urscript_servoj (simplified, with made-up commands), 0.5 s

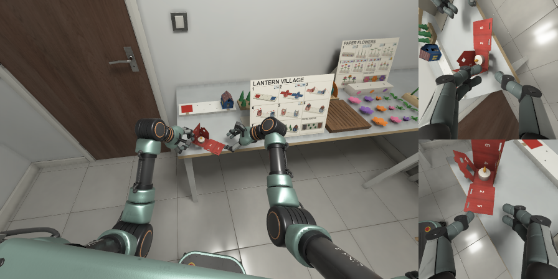R joints 29 -9 74 31 -84 15, 625 -20 62, 26 64 -72, 96 -22 14, 50, tips 0 -34 145, 12 33 146, -12 33 146. L joints 12 -1 112 17 -93 -18, 564 160 103, 49 -31 -81, -76 30 -58, 22, tips 0 20 145, 12 -19 147, -12 -19 147. Torso joints 700. Base. Camera 130 10 657, 64 8 -77, 13 -99 0
right: servoj([0.5064, -0.1554, 1.2999, 0.5488, -1.4646, 0.2624])
right: rq_move(154)
right: set_thumb([0.000, -0.034, 0.145])
right: set_index([0.012, 0.033, 0.146])
right: set_middle([-0.012, 0.033, 0.146])
left: servoj([0.2170, -0.0195, 1.9478, 0.2994, -1.6173, -0.3168])
left: rq_move(210)
left: set_thumb([0.000, 0.020, 0.145])
left: set_index([0.012, -0.019, 0.147])
left: set_middle([-0.012, -0.019, 0.147])
set_torso([0.700])
set_base([0.000, 0.000, 0.0000])

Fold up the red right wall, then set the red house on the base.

right: servoj([0.5283, -0.1448, 1.1753, 0.5879, -1.3987, 0.1734])
left: servoj([0.2339, -0.0726, 1.7701, 0.2502, -1.4666, -0.3738])
left: rq_move(216)
left: set_thumb([0.000, 0.017, 0.145])
left: set_index([0.012, -0.017, 0.147])
left: set_middle([-0.012, -0.016, 0.147])
set_base([0.000, 0.000, 0.0001])
